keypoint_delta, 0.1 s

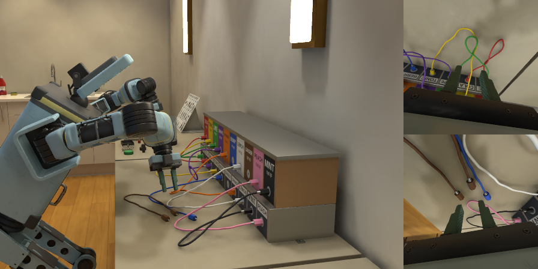R -117 458 1391, 20 88 -44, 91 -1 40, 32. L -208 327 1916, 26 96 5, -21 0 98, 38. Base. Camera 557, 0 19 98, 100 1 0

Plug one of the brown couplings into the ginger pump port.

R493531497518498499512498511 L500500500 B500500500
